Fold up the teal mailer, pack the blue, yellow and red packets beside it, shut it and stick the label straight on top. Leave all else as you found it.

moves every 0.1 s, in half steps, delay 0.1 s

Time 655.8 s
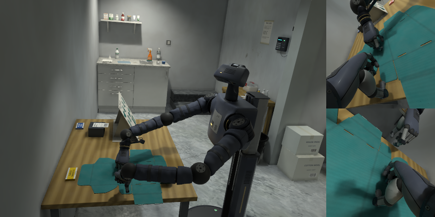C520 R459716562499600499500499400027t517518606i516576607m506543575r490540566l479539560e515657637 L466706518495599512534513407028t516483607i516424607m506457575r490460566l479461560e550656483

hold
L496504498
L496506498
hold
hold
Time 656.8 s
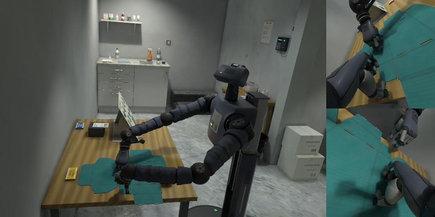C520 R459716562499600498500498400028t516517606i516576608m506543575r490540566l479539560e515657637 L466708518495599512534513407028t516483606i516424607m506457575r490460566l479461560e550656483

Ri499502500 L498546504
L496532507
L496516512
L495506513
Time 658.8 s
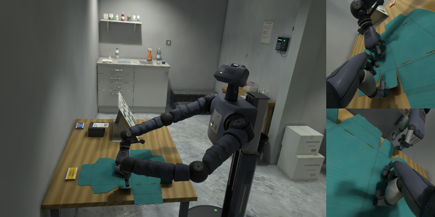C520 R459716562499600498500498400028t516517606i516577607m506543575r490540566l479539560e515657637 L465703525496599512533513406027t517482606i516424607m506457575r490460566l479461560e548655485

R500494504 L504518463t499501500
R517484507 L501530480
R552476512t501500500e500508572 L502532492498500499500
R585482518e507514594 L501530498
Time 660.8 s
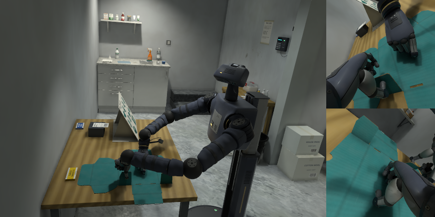C520 R486716568499600499500499400027t516518606i516576607m506543575r490540566l479539560e520663662 L461705545496599511533512407028t516483607i516424607m506457575r490460566l479461560e543656492

L493546539
L494546528
L495536513
Rt499499501 L495522504
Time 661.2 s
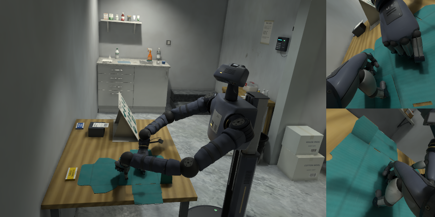C520 R486716568499600499500499400027t516517606i516576607m506543575r490540566l479539560e520663662 L460713553496599511533512406027t516482606i516424607m506457575r490460566l479461560e541660499

hold
Ri499501501 L498496499t499501500
L498458499
L496422495
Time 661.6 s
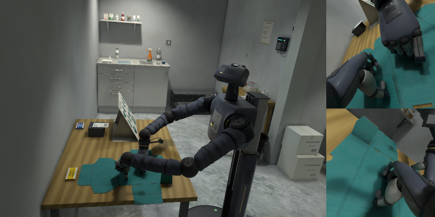C520 R487716567499600499500499400028t516517607i516576608m506543575r490540566l479539560e520663662 L460712553496599511533511406027t516482606i516424607m506457575r490460566l479461560e541660500

L498404490e495458470
L507422470e505462462
Rt499500500 L520454438e524478447
L532482415
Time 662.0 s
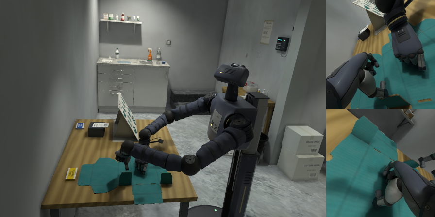C520 R486716567499600498500498400028t516517607i516577608m506543575r490540566l479539560e520663662 L461694549496599511534512407027t516483606i516424607m506457575r490460566l479461560e541653494

L540498408
L546510414
L554522420
L558530425
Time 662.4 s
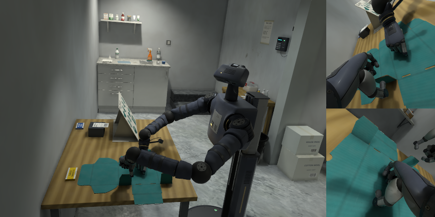C520 R486716567499600498500498400028t516517607i516577608m506543575r490540566l479539560e520663662 L470694530496599511534512407027t516483606i516424607m506457575r490460566l479461560e551653481

L560532426e568504448
L562534426e569498451
L562534426
L561534428
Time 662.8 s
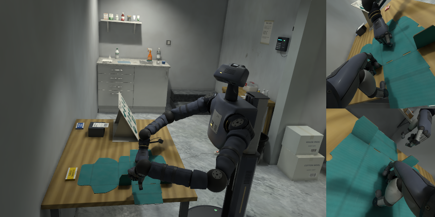C520 R486716567499600498500498400028t516517607i516577608m506543575r490540566l479539560e520663662 L484701515496599511534512407027t516483606i516424607m506457575r490460566l479461560e565654469

L562532426
Ri499500500 L550526440
L524514468
L504506493
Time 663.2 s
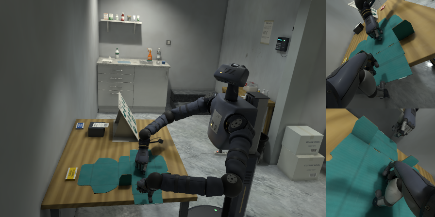C520 R486716567499600499500499400028t516517607i516576608m506543575r490540566l479539560e520663662 L496706501496599511534512407027t516483606i516424607m506457575r490460566l479461560e579653462

Ri499500500
Rt499500500i500500501
hold
L498504499
R500520500 L496526503
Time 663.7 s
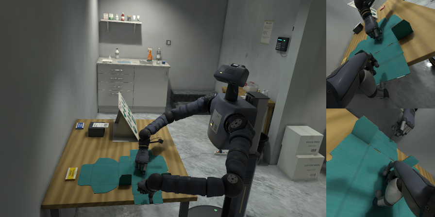C520 R486716567499600499500499400028t516517606i516576608m506543575r490540566l479539560e520663662 L496706501496599511534512407027t516483606i516424607m506457575r490460566l479461560e580653462

R498524499i499500500 L494548506
R498526499 L495552509
L496542507500498500500
L493526512
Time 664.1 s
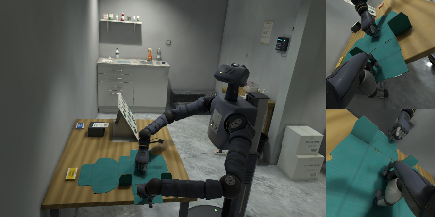C520 R486716567499600498500498400028t516517606i516576607m506543575r490540566l479539560e520663662 L496714503496599511533512407027t516483606i516424607m506457575r490460566l479461560e579657464

Rt499500500 L493510517
L495500513
L494496506
Ri500500501 L495490504
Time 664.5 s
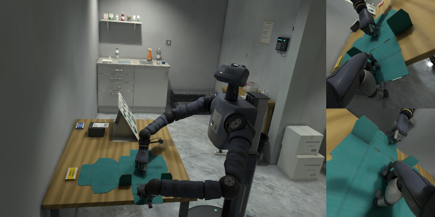C520 R486716567499600499500499400028t516517606i516576607m506543575r490540566l479539560e520663662 L495716505496599511534512407028t516484607i516424607m506457575r490460566l479461560e578658465

L495482504
L496478507e499486493
L495478509t501498499e498486495
L494476511e497488496
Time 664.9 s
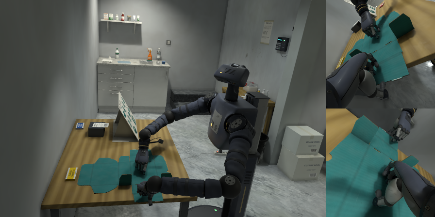C520 R486716567499600499500499400028t516517606i516576607m506543575r490540566l479539560e520663662 L495712506496599511534512407029t515484607i516424607m506457575r490460566l479461560e578656464

L492476514
L493476517t501498499
L493476521
L493478526t501497499
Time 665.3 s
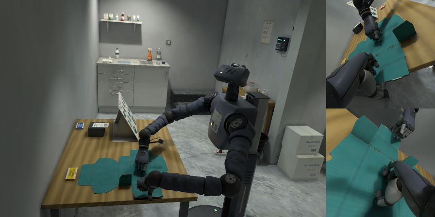C520 R486716567499600499500499400028t516517606i516576607m506543575r490540566l479539560e520663662 L495707507496599511534512407028t516484607i516424607m506457575r490460566l479461560e578654463

L492480528
L491482529
L490486531
L491488534
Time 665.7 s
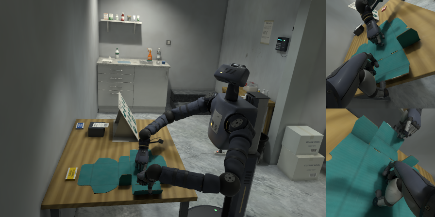C520 R486716567499600499500499400028t516517606i516576607m506543575r490540566l479539560e520663662 L494701512496599511534512407027t517482606i516424607m506457575r490460566l479461560e577653463

Ri500501501 L492492536t500499500
Ri499501501 L490496536
L492496532
L495490513t500501500
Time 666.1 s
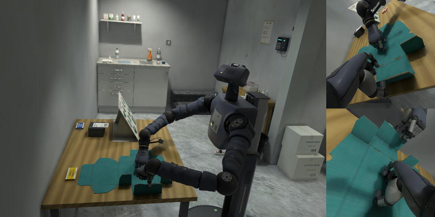C520 R486716567499600499500499400027t516517606i516576607m506543575r490540566l479539560e520663662 L493699519496599511534512407026t517481606i516424607m506457575r490460566l479461560e574653465

Rt499500501 L498478492
L498464487
R499520502 L498454504
R499488506 L510458541496500498500e490482497
